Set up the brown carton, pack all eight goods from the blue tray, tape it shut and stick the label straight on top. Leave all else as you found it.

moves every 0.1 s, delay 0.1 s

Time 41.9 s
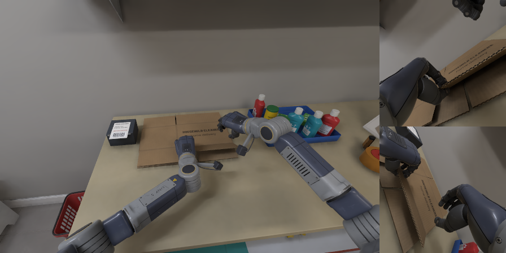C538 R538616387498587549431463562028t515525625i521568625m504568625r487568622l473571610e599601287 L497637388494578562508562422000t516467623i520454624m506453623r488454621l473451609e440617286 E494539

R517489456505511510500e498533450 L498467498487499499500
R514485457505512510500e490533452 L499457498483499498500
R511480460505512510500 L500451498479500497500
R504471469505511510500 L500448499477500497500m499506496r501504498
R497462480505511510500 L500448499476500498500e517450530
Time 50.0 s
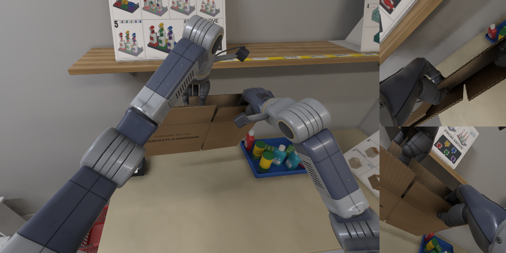C538 R542579369494585552486447584000t515540624i520552625m505553625r487554622l473554609e593606289 L508576371502599483511483402000t515466623i521453625m505453622r488454622l473451609e463564308 E494539

B479520488
B472528484
B471528483
Lt502471487r501503498 B477521487
B489510494
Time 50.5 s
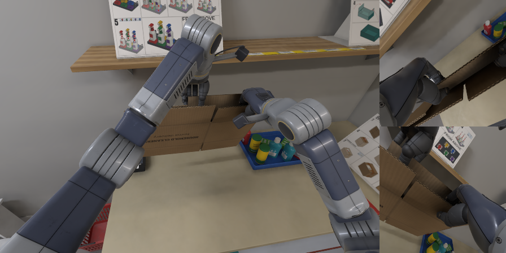C539 R541579367494585552486448584000t515540624i520552625m505553625r487554622l473554609e591605286 L507576370502599483511483402000t515466623i521453625m505453622r488454622l473451609e460565305 E494539

hold
hold
R507505511 L507504509
hold
hold
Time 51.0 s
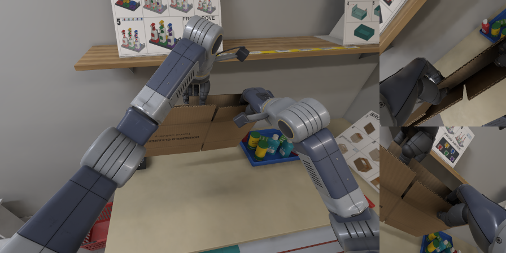C539 R542580369494585552486448584000t515540624i520552625m505553625r487554622l473554610e592605288 L508577372502598483511483402000t516466623i521453625m505453622r488454621l473451609e462564306 E494539

hold
hold
hold
hold
R501501502500500500500 L501501502499500500500 E500502
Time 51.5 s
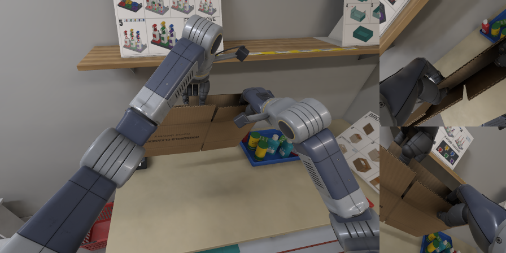C538 R542578369494585553486447584000t515540624i520552625m505553625r487553622l473554609e594606291 L508576372502599484511484402000t516466623i521453625m505453622r488454621l473451609e463564309 E494539

E507515
E518538
E527556
Rt506536481i499483492r501495498 E527556
E518538
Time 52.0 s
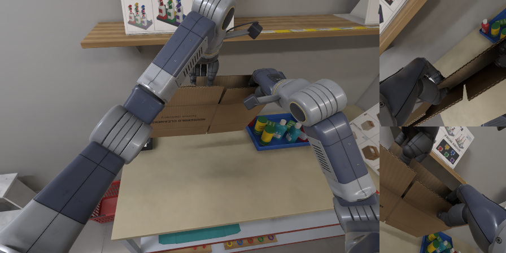C546 R550576367497585553490447584000t515540624i520552625m505553625r487553622l473554609e597603285 L516573372501599483505483402000t516466623i521453624m505453622r488454621l473451609e467562311 E497546

hold
Ri496485493
hold
Ri499483492
Rt506536480i503480490
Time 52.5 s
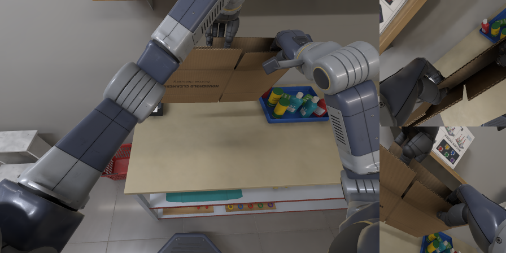C553 R558573365500585553495447585000t516540624i518552625m505553625r488553622l473554609e600600280 L525571373500598483499483402000t516466623i521453624m505453622r488454621l473451609e472559315 E501553

hold
R497501498498500500500i501481491l502495498 L497501498
R493507497491498499500i500482492 L493507497t503471487i497525486m500506497r500502499
R487514494487496497500 L488514497499501500500
R483519491489492495500 L483519497
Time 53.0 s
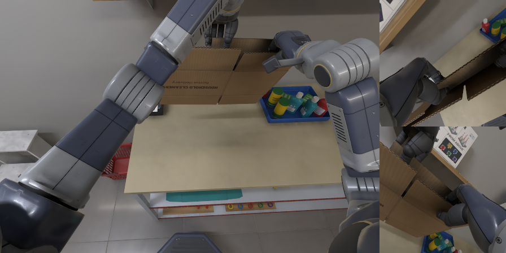C553 R557575365500588548494452588000t517540624i521552626m505553625r488553622l473553609e600599282 L524572373500598483499483402000t516466623i521453624m505453622r488454621l473451609e471561316 E501553

R480524488492489495500 L480521497498502500500
R480526486493488495500t503534481i499479489l500498499 L478523496498502500500
R481527484493487495500 L477525496498501500500
R482528484493486495500t502533482i498477489m500491495r500498499l498502501e500507492 L476527496497501500500
R482528485493485496500 L476527497497502500500
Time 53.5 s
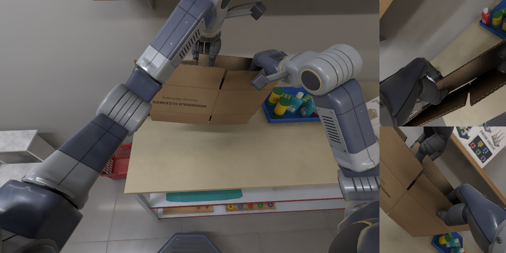C553 R548588358500595532472469591000t519542623i522555626m505553625r488550621l474549607e599601281 L514585371499598480495480402000t516466623i521454624m505453622r487453621l473451609e462574316 E501553

R483527485493485496500 L476526498498502500500
R484525486493486497500 L476525499498501500500
R486523487493487498500t498531483r500498499 L476524499498501500500
R488520488494488498500 L478521498498501500500
R491517490495489498500 L481518499
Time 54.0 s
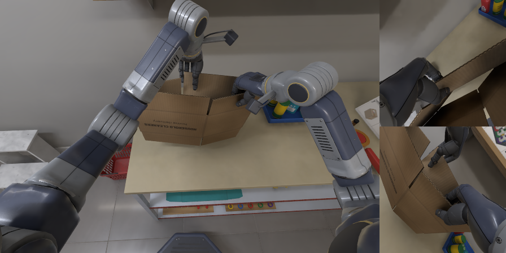C553 R538603351498598520446482582000t520543624i523556627m505553625r488549620l473551608e598605278 L503600370498597475491475404000t516466623i521454624m505453622r487453621l473451609e453587313 E501553

R494513492495491499500t497531482 L484514500499501501500
R497509494496490499500 L487509503498501501500
R499506496498488499500 L488505506
R500504498498486499500 L487504508498500500500
R500504499497485498500t496532483e505490507 L485505509498501500500
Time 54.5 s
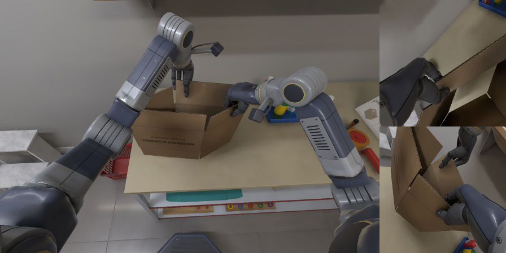C553 R534609347497599513430488570000t520542624i523555627m505552625r488549620l473551608e597606277 L496608370497596472490472405000t516466623i521454624m505454622r487454621l473451609e448592311 E501553

R500504499497483498500 L484505510498501501500
R500505499497482499500 L483505510497501501500
R501505500497483499500 L483506510497501500500
R501504501497485499500 L484506510498501500500
R501504502497487500500t496533481i496478489r501496498 L485506510498501501500
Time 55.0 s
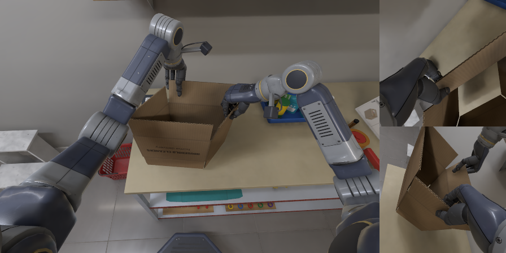C553 R534613347496600507411493545000t519542624i523555626m505553625r488550620l473551608e598603280 L490612375497594467488467406000t517466623i521454624m505454622r488454621l473451609e446590312 E501553

R502504502497489500500 L486505509498501501500e495492503
R503503502497490500500 L487504507499501501500i497523487m500506496r501502499e494493503
R503501501498492500500t497532482i497477489m499492496 L487502506499501501500
R502501498499494499500 L488501504499502500500
R501502495500494499500 L488501502500503500500
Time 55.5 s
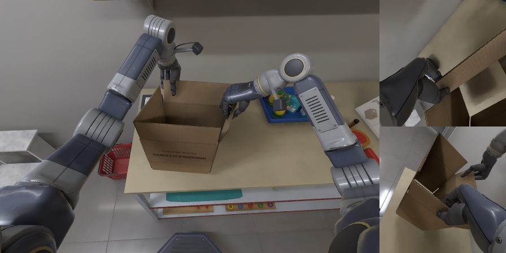C553 R534615348494600502403494525000t517541624i522554626m505553625r488551620l473551608e597600285 L484615379495593464486463408000t517466623i521454624m506454622r488454621l473451609e444588313 E501553

R500502492500493499500 L487501501501504500500
R500502492499492499500t497533482i496479490 L485501501501505501500
R500503492499491499500 L484502501500505501500
R500503493499490499500 L484503502500505500500
R500503494499490499500 L484503502500506500500
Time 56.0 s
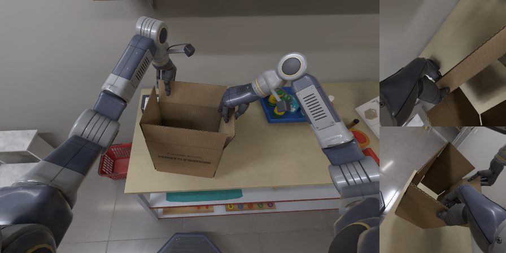C553 R533616346494600501401494509000t517541624i523553626m503554625r487552621l472551609e596599286 L479616380492593464479463409000t517466623i521454624m506454622r488455621l473451609e441589312 E501553

R500503494499490499500e500494505 L484502502500506501500
R500503495499491499500 L484502501500505501500
R501502495499492499500 L485501501500504500500
R501502496499494499500 L487501501501504500500t500470487i497524486m499506496r499500500
R502502497499497499500t497533482i496480490r502492496l501498500 L490501501
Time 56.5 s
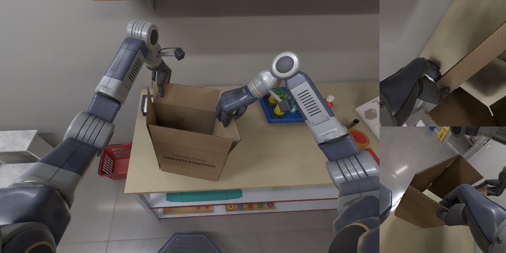C553 R531618343494600500401494490000t516541624i523553626m503554625r487553621l472552609e595598289 L473618381489593465470463412000t518466623i521454624m506454622r488455620l473451609e438590311 E501553

R506501498499502500500 L497500500499499501500r500502499
R510501498499507501500 L504500499498496502500m502504498
R513500499499510501500m501492496r501493496l502497499 L510500497497495502500
R514500500499512501500 L514500496497494502500
R514501501500513501500 L516500496497492502500t499471487m500506496r501502499
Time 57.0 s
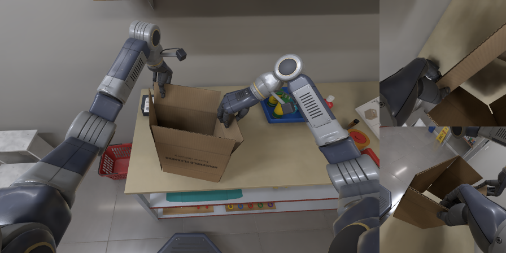C553 R533619343492600500401492493000t515540624i522552625m503554625r488554621l472552610e596600286 L475619380489592462472460413000t518466623i521453624m505454622r488456620l473451609e440589312 E501553

R513501502500513502500 L517501496497492502500
R513501503500514502500r500494497 L518501496496492501500
R513501504500515502500 L519501495496492501500m502504497
R513500505500515503500 L519501495496491501500
R512500506500514503500e504504489 L519501494496491501500
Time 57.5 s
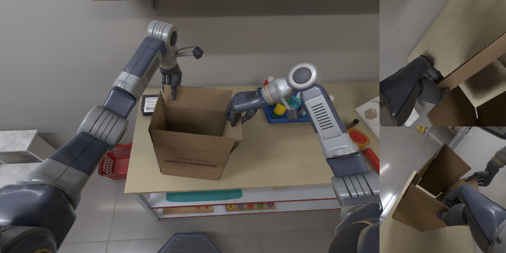C553 R539620345488599502402488516000t515540624i522552626m503554625r488553620l472552609e598604279 L486620378493589455485454412000t517466623i521454624m504454621r488455620l473451609e448587314 E501553

R511500507501513502500 L519501494497493501500
R511500507501512502500 L518500495497493500500
R509500506501511502500i497480490m501493497l503497499 L515500496497494500500
R506502504501509501500 L510503496498496500500
R502508502500506500500 L505509497499498500500
